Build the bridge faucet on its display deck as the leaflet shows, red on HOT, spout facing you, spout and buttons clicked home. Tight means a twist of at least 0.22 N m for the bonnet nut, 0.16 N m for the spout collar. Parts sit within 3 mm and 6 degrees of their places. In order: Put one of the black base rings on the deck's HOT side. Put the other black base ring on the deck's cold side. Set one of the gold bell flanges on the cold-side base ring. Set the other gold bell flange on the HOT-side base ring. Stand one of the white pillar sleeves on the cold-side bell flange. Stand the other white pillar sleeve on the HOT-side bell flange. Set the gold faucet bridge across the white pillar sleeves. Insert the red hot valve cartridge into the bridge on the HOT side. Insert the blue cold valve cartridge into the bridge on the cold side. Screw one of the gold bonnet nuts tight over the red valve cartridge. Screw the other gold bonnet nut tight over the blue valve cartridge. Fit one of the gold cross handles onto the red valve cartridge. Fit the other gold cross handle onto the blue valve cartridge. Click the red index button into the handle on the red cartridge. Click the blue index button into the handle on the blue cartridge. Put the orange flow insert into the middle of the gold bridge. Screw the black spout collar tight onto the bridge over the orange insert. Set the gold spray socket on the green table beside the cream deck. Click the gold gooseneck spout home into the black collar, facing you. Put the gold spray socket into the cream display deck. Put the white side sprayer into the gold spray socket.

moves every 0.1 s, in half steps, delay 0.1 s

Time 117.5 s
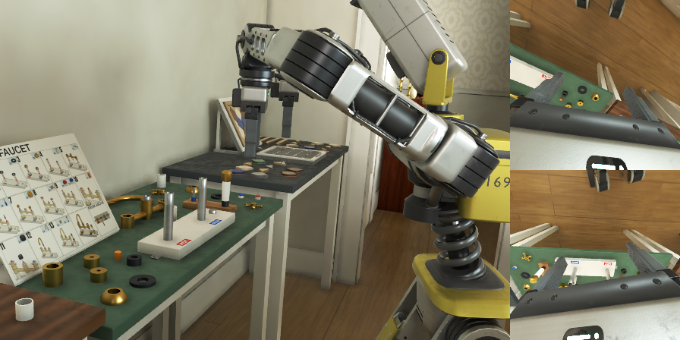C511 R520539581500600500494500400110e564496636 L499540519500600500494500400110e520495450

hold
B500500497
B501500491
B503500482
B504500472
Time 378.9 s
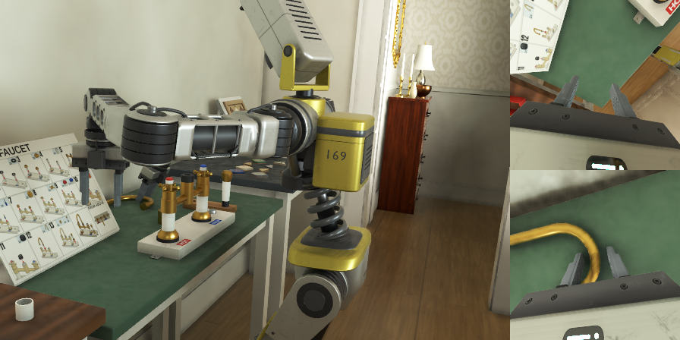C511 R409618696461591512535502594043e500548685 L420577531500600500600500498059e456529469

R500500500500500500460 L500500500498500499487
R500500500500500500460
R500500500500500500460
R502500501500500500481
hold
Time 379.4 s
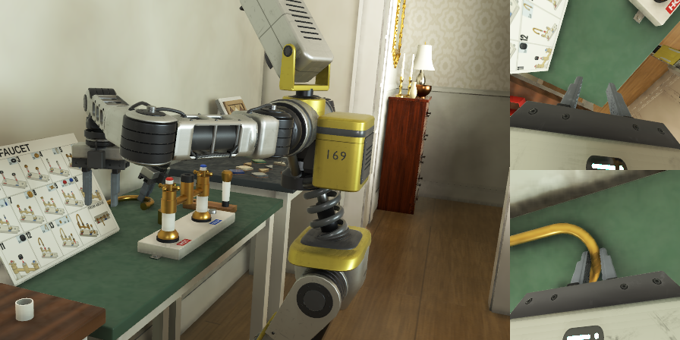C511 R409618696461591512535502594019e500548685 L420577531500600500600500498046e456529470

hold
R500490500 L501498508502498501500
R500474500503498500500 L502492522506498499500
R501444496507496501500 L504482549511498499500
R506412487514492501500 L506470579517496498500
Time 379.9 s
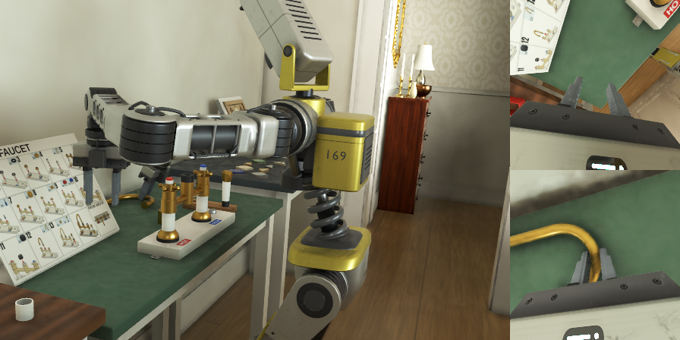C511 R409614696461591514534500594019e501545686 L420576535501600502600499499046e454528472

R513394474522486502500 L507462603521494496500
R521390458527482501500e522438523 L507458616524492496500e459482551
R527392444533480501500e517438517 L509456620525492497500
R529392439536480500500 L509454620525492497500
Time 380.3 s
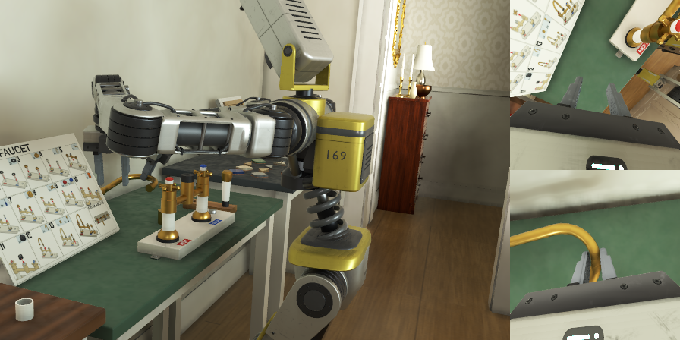C511 R412592689459587526523483596019e505533691 L421567558503598518600497504046e445525483

R530394437536478500500 L509454620525494497500
R529394436534478502500 L507454619525494497500
R529394436534478502500 L507454619527492496500
R530394434536478500500 L507454619527492496500
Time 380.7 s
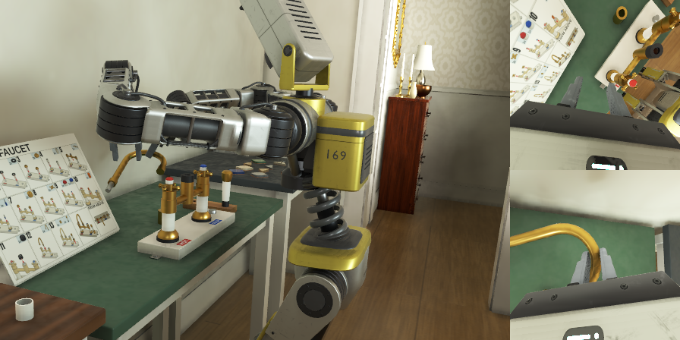C511 R419569675452578541508457590019e506522691 L423557584504593536599493508046e438523498

R528394433537478502500e485438477 L508456614525492497500e480486569
R528394433537478502500 L508458609522494498500e485486567
R528392433536478500500 L505464589520494498500e490488554
R528392433536480500500 L504476562514496498500e495494535
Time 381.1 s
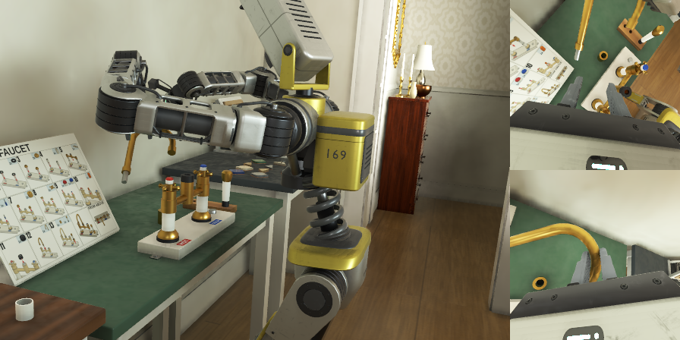C511 R425547661444564553495434575019e503509686 L425548608504585552599488511046e434521512

R527394434536480500500 L502488532508498499500e497502520
R526400436534480502500e499426456 L500496513e499502507
R521418448527484501500e510428459 L499500502
R515448466520488501500e512446469
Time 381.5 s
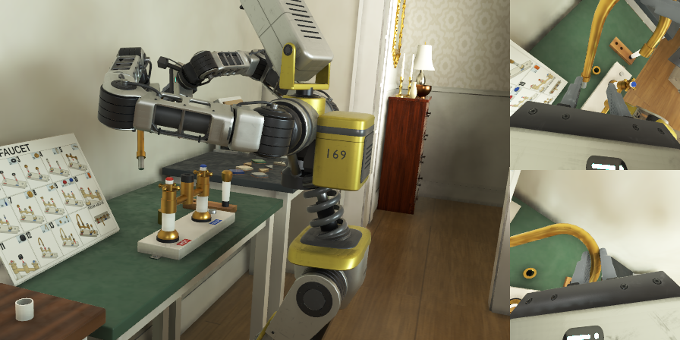C511 R431525647435549559485417554019e502493677 L426546614504583556598487512046e434520515

R507474482510494500500e509468482
R501490493 L500500500
R500498497500500500500
hold
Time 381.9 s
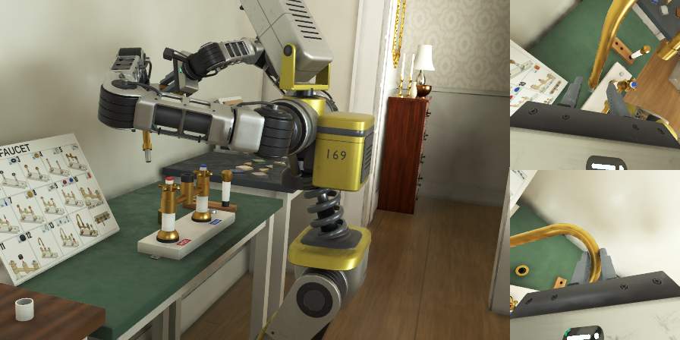C511 R432519644433545559483413547019e503489674 L425545614504583556598487512046e434520515

hold
hold
L501510506501500498500
L502522514504500498500
L503536525
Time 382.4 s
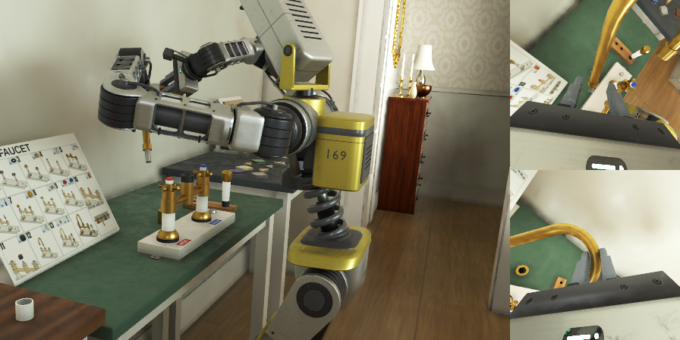C511 R432520644433545559483413547019e503489674 L426547615505582557598486512046e434522515

L503544531
L503538528
L502526517
L501510508500500500500
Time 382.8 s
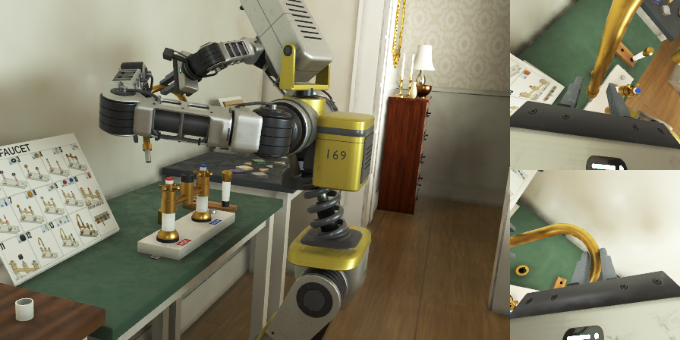C511 R432520644433545559483413547019e503489674 L426555621505582558598486512046e433525519

hold
hold
hold
L500500500500500500460
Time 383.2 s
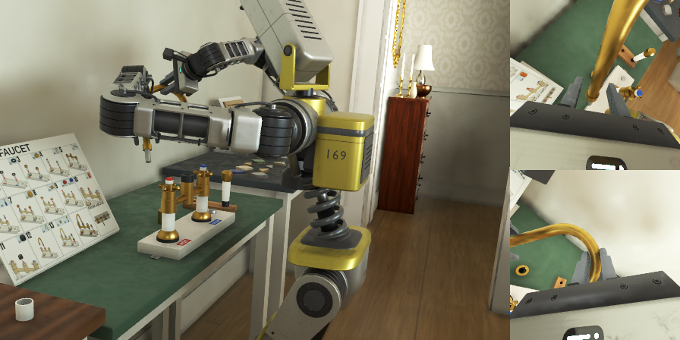C511 R432520644433545559483413547019e503489674 L426556622505582557598486512046e433525520

L500500500500500500460
L500500500500500500466
hold
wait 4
R500500500500500500516
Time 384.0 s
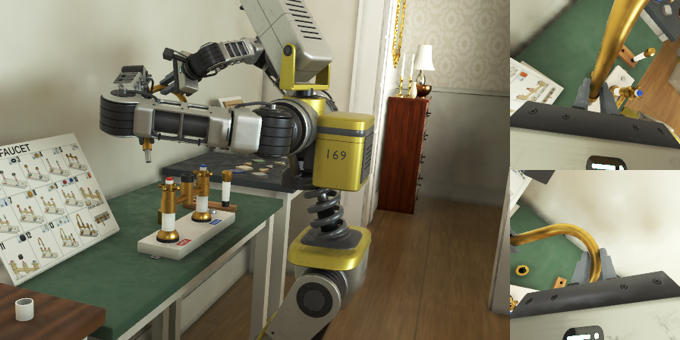C511 R432520644433545559483413547019e503489674 L426556622505582557598486512019e433525520

R500498500
hold
hold
R507498495e505490497
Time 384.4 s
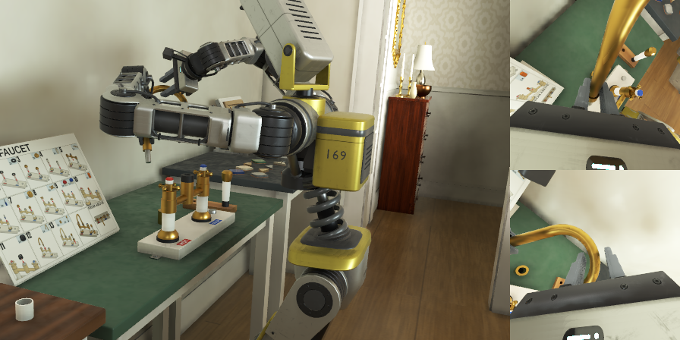C511 R432519644433545559483413547035e503489674 L426556622505582557598486512019e433525520

R517492485498498499500e513474490
R536478468497498495500e521460481
R559464450493500492500e534442464
R575466461488500486500e557440474
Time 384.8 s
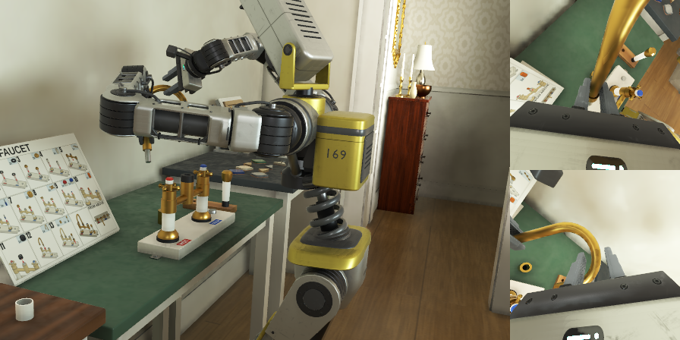C511 R438516639434548558481415549035e508481670 L426556622505582557598486512019e433525520

R582482494480498474500e567470515
R567508541474498469500e562514560 L509496495503504500500
R533536583475496470500 L521498486508510499500
R510552606477496471500 L544496468518522499500
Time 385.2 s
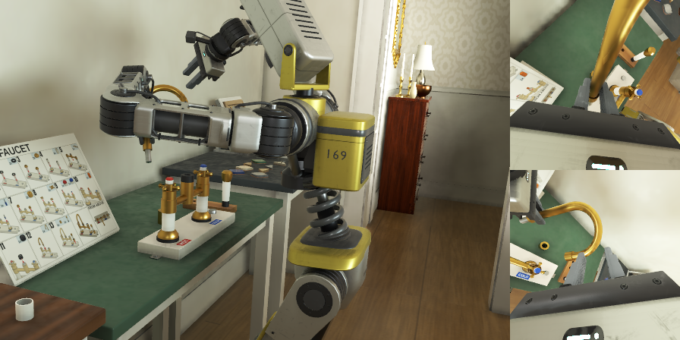C511 R453514641443567548466428560035e521482679 L428556621506581558599486510019e433526517

R503558611479498472500 L573492448530536501500
R505556609480498474500 L595488433536546500500
R505554609480498474500 L604486425538550500500
R503554611480498474500e536552534 L605488423541552500500
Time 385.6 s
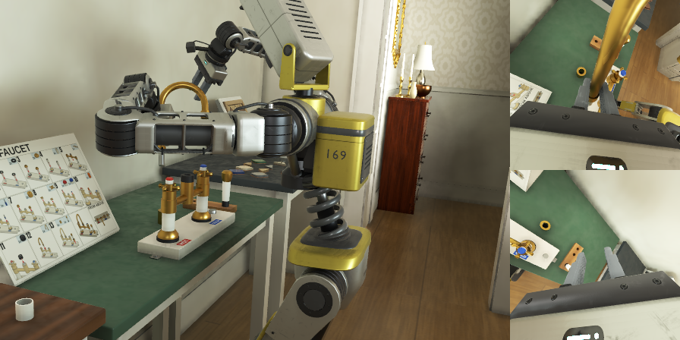C511 R454527665458584535451447569035e531498694 L444554609523567571597488479019e438537498

R505556609480498474500 L603488423540550499500
R505566599480498474500 L585490435531542499500
R504582585480496474500 L558496457521528499500
R504600562480496474500 L530502478511516499500
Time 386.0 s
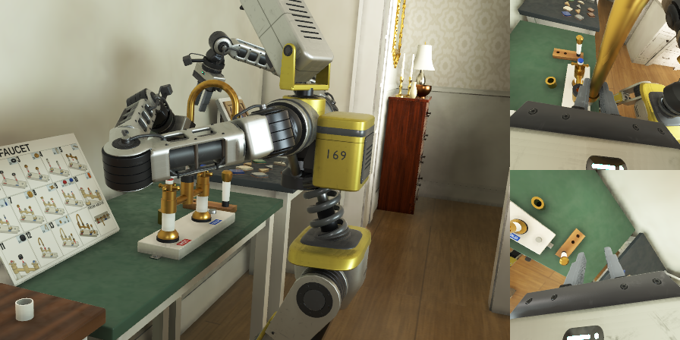C511 R455540687475595520442469575035e534507698 L463552594547548574585499447019e446546484

R505614535482498475500 L512502492
R507618513483498476500
R506614502485498480500
R504594498488498486500 L500498500
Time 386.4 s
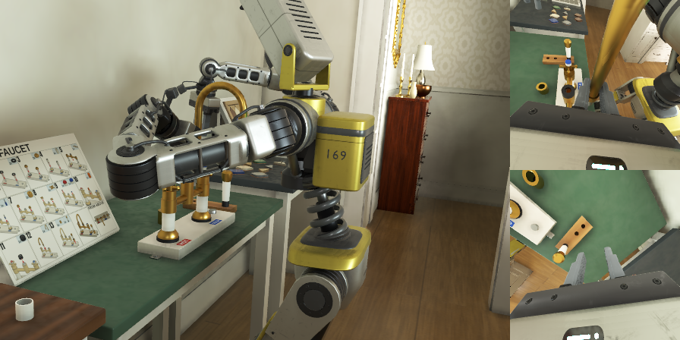C511 R456565694493600505436492577035e531516700 L466552592550546573582501443019e447546483

R503564497492498491500
R503534497497500495500
hold
R500502500500500500500
